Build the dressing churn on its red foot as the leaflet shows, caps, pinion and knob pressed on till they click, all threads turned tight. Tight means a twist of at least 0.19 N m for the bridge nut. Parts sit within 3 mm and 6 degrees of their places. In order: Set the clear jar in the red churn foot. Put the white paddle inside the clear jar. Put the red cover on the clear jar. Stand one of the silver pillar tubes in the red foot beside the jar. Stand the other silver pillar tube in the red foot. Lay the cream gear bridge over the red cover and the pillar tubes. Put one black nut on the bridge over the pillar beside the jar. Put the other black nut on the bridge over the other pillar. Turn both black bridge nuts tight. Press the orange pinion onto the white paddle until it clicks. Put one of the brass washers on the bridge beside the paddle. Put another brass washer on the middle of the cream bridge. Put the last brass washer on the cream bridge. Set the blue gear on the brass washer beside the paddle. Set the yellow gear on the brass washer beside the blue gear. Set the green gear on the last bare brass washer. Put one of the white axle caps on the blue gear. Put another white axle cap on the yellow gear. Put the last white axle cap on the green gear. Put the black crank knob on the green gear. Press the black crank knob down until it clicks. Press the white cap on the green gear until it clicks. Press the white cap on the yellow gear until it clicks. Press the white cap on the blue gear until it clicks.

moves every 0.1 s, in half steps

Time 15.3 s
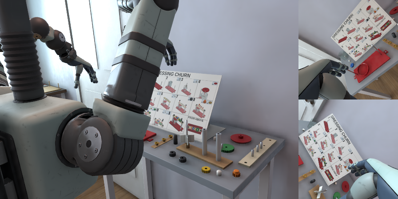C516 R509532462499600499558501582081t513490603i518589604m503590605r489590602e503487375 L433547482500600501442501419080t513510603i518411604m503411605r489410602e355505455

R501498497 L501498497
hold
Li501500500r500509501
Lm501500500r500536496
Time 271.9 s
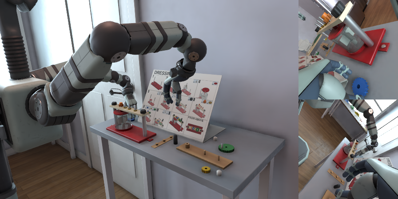C516 R516562446500600500444500583027t513519604i520559605m505559605r492534555e475506388 L466612560501600500460500592049t513491604i520430605m505430605r492466556e397540550

L494514502
L496516501t500497500i500501500m500502500
L496516501t500496500i500505500m500504500
L496512498t500494500i500502500m500502500
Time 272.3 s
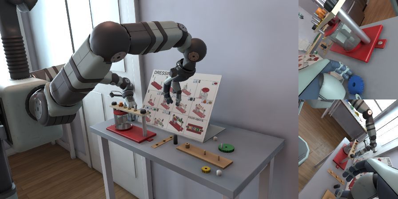C516 R516562446500600500444500583027t513519604i520559605m505559605r492534555e475506388 L466616560501600500460500592044t513489604i520432605m505432605r492466556e398542550

L496508498t500499500
L496506498t500499500i500502500m500502500
Lt500495500i500504500m500503500r500500499
Lt500489499i500507499m500506499r500500497
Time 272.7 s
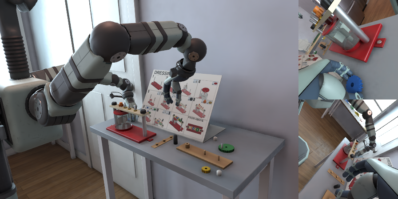C516 R516562446500600500444500583027t513519604i520559605m505559605r492534555e475506388 L466617560501600500460500592040t513487604i520433606m505434605r492466555e398543550

Lt501488498i500507499m500506499
Lt501486497i500509498m500508498
Li499507499r500500498
L497500499t501487497i499508499m500508498r500500498
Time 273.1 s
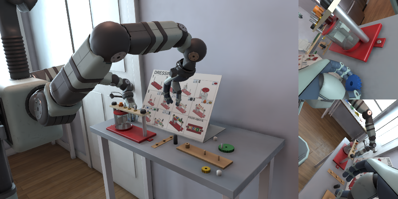C516 R516562446500600500444500583027t513519604i520559605m505559605r492534555e475506388 L466617560501600500460500592030t513480604i520438605m505437605r492466552e398543550

Lt500490498i499506500m500507499r500500498
Lt500492499i500505500m500505500r500500498
Lt500490498m500506499r500500498
Lt501488497i499506499r500500498
Lt501486497m500507498r500499498
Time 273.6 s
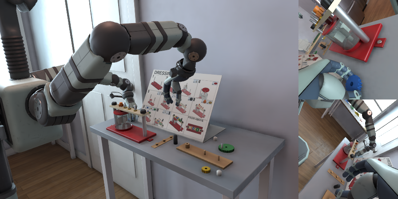C516 R516562446500600500444500583027t513519604i520559605m505559605r492534555e475506388 L466617560501600500460500592030t513481604i520439605m506438605r492466549e398544550

L496492498500498500500
L496476498500496500500t501485497i499508499m499509498
L496458491500490500500t501487497i500507499m499508498r500499499
L495446482500482500500t501490498i500506499m500506498
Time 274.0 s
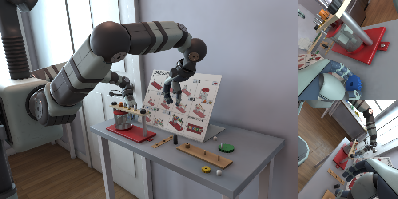C516 R516562446500600500444500583027t513519604i520559605m505559605r492534555e475506388 L466612559501600500456500590030t513481604i520439606m505438605r492465548e396539551

L494438473500470500500
L495432463500456500500t501489498i499505499e446438517
L495430456500448500500t501488498
L493430454500448500500t501486497i499506499m500507499
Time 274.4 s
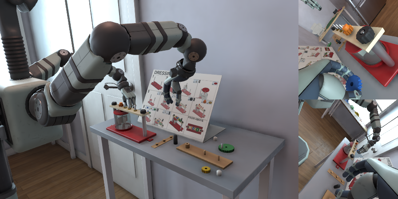C516 R516562446500600500444500583027t513519604i520559605m505559605r492534555e475506388 L466598551501600500432500573030t513482604i520439605m506438605r492464547e385525554

L492432452500446500500t501485496i499507498m499508498
L494434451500444500500t501484496
L496438450500444500500
L496442450500442500500
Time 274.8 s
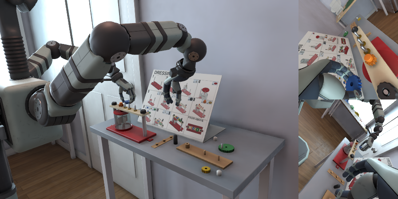C516 R516562446500600500444500583027t513519604i520559605m505559605r492534555e475506388 L465584541500600500408500539029t513481604i520439605m505438605r492464547e375514553

L496448450500440500500
L495454448500438500500e503460469
L493460447500438500500
L493466447499438498500
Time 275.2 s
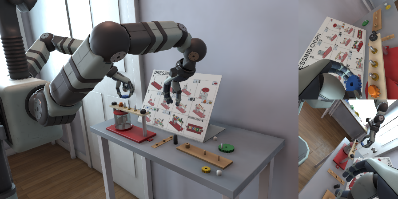C516 R516562446500600500444500583027t513519604i520559605m505559605r492534555e475506388 L464574530500600501400500495029t513481604i520439605m505438605r492464547e375504546

L495480453499444498500
L496500464499456498500t501487497i499506499m500507498
L496518476500472500500t501488497m501506498
L496528491500486500500t501489497i500505499
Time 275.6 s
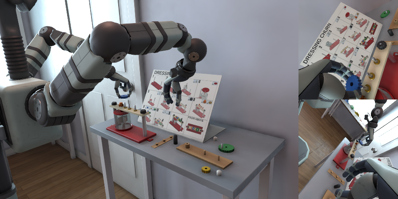C516 R516562446500600500444500583027t513519604i520559605m505559605r492534555e475506388 L464573521501600500407501463030t513481604i520439605m505438605r492464547e381499536

L496524498498494501500
L496512501t501489498
L497502499500500500500
hold
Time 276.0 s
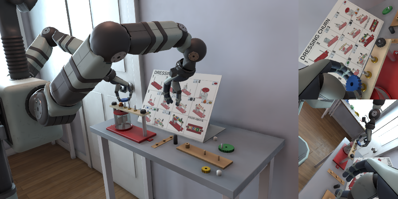C516 R516562446500600500444500583027t513519604i520559605m505559605r492534555e475506388 L464577521501600500408500460030t513482604i520439605m506438605r492464547e383499536

hold
L497502499
L497506499
L497508499
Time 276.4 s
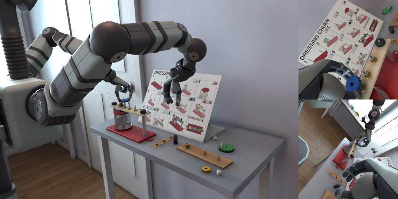C516 R516562446500600500444500583027t513519604i520559605m505559605r492534555e475506388 L464577521500600500408500460030t513482604i520439605m506439605r492464547e383500536

L497506499
L497506499
L496506501
L496506501
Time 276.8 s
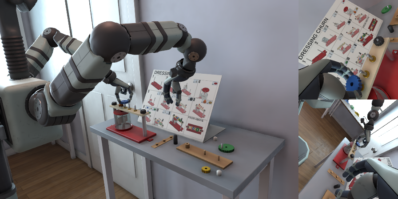C516 R516562446500600500444500583027t513519604i520559605m505559605r492534555e475506388 L464579521501600500408500461030t513482604i520439605m506439605r492464547e384500536

L497508499
L497510499
L497510499
L497510499
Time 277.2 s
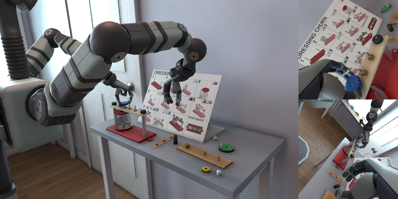C516 R516562446500600500444500583027t513519604i520559605m505559605r492534555e475506388 L464581521501600500408500461030t513482604i520439605m506438605r492464547e385501536

L497510499
L497508499
L497506499
L497506499
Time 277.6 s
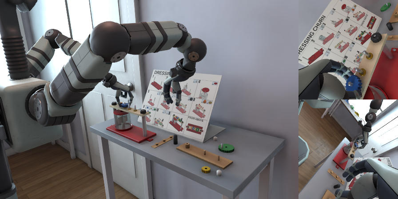C516 R516562446500600500444500583027t513519604i520559605m505559605r492534555e475506388 L464583521501600500408500460030t513482604i520439605m506438605r492464547e386502537

L497506499
L497506499
hold
L497502499
Lt502486497i499505499
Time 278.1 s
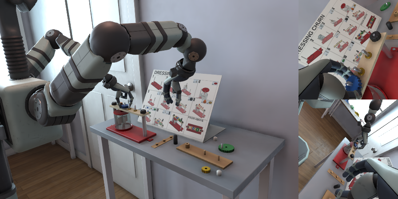C516 R516562446500600500444500583027t513519604i520559605m505559605r492534555e475506388 L464585521501600500408501460030t513482604i520440605m506439605r492464547e386503537

Lt503485496i499506499m499507498
Lt503483496i499507499m499508498
hold
R504510495500502500500t500496500i500505500m500504500 Lt501492498i499504499m500504499
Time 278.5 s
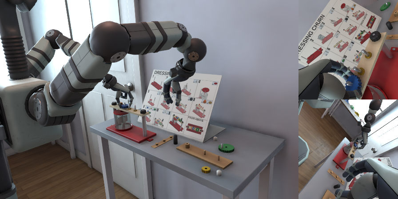C516 R516562446500600500444500583027t513519604i520559605m505559605r492534555e475506388 L464585521501600500408501460029t514481604i520439605m505439605r492464547e386503537

R514530486500508500500t500494500i500507500m500506500 L497500499t499500500i500500499m501500500
R528554474500514500500 Lt499501500i500499500m501499500
R539574462500518500500
R546588457500520500500 L497498499t500501500i500499500m500499500
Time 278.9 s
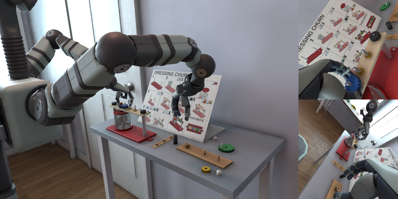C516 R523576440500600500454500589039t513514604i520565605m505565605r492534555e478512385 L464585521501600500408500460033t513483604i520438605m506437605r492464547e387503537

R549592455500522500500 L496496501i500499500m500499500
R549594455500524500500 L494486502t500505500i500495500m500495500
R548596453499524498500 L492468503t500507500i500494500m500494500r500501504
R543590460499520498500 L482458512501506497500t500506500
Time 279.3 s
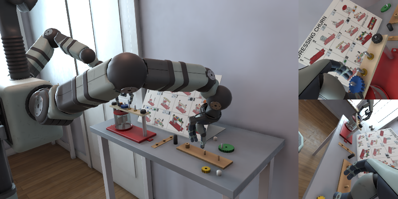C516 R535597430500600500469500595039t513513604i520565605m505565605r492534555e484523383 L463580521501600500408501461043t513488604i520433605m506432605r492465549e385501537

R532584469500516500500 L463456527500514500500t500503500m499498500r500501505e443494533
R519568482501510497500 L440464547500522500500r500501505
R507548493501504497500 L421474562500528500500
R499526498 L409482570500532500500
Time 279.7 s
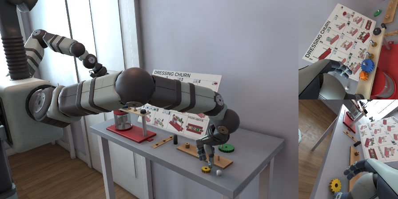C516 R539611426500600500475500597039t513513604i520565605m505565605r492534555e487532383 L450573532501600500403501478046t513490604i520432605m505431605r492466555e366501546

L408484571498534501500
L408484571498536501500r500500501
L409484570501536502500e390552530
L409484570501534502500
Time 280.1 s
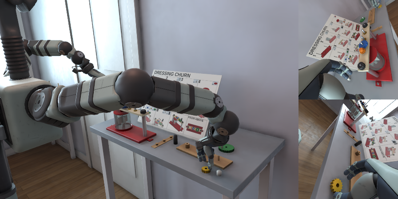C516 R539611426500600500475500597039t513513604i520565605m505565605r492534555e488533383 L430570548501600500400501504046t513490604i520432605m505431605r492466556e339510555

L408484571500534500500
R497498499 L408484571500534500500
L406484572500534500500
L409482573501536502500
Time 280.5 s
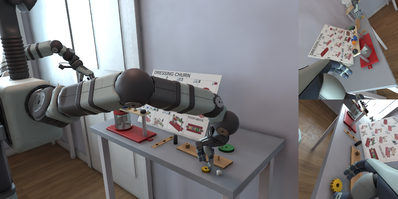C516 R539611426500600500475500597039t513513604i520565605m505565605r492534555e488533383 L410567563501600500404501529046t513490604i520432605m505431605r492466556e322520555

L409482573501536502500
L411482571503534501500
L412484570503532501500
L423484561501528502500
